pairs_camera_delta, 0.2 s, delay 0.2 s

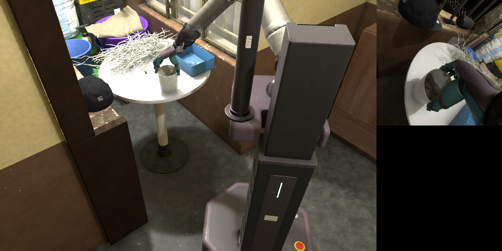R -94 -248 1427, 2 72 69, -97 -15 18, 90, tips 15 -3 125, 21 103 125, 4 101 125, -12 98 122, -28 96 107. Camera 1629, -2 -73 -69

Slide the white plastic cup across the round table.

position x=+13 y=-5 z=+15 rotation rx=+0.0 ry=+0.0 rz=-0.1 grip=-15 thumb thumb_x=-1 thumb_y=+6 thumb_z=+1 index index_x=-1 index_y=-5 index_z=+2 middle middle_x=+0 middle_y=-1 middle_z=+0 ring ring_x=+0 ring_y=+0 ring_z=+0 little little_x=+0 little_y=+2 little_z=-1
